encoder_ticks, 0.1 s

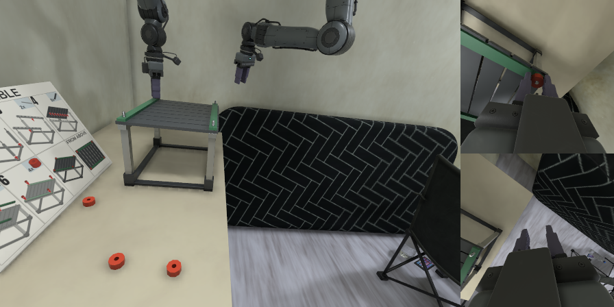R joints -17 4 3 114 9 -86 -10, 374 -313 303, 20 -10 -98, -1 -100 10, 36. L joints 71 4 -123 58 -51 0 -144, 493 71 227, 0 0 -100, 91 -40 0, 26. Torso joints 759. Base. Camera -288 524 381, 57 -71 -40, -74 -66 12
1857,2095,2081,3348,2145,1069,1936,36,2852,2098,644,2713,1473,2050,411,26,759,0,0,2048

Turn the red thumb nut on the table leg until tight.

1857,2095,2081,3347,2145,1069,1936,36,2853,2098,642,2715,1474,2051,406,39,759,0,0,2048
